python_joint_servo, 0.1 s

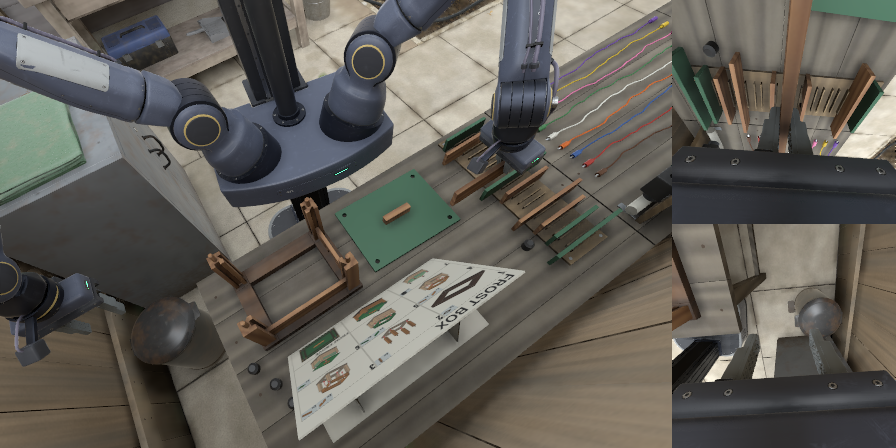R joints 80 22 48 100 -39 59 -26, 340 -500 201, 0 0 -100, 17 -99 0, 56. L joints 51 26 49 117 -67 69 -45, 369 371 190, -6 34 -94, -99 -17 0, 8. Torso joints 581. Base. Camera 646 -93 777, -46 11 -88, 39 92 -9
right.servo_j([1.389, 0.376, 0.843, 1.746, -0.673, 1.027, -0.456])
right.gripper.move(0.056)
left.servo_j([0.896, 0.458, 0.856, 2.039, -1.178, 1.206, -0.779])
left.gripper.move(0.008)
torso.move(0.581)
base.move(0.000, 0.000, 0.000)

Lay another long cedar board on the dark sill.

left.servo_j([0.768, 0.442, 0.889, 2.088, -1.100, 1.270, -0.656])
left.gripper.move(0.000)
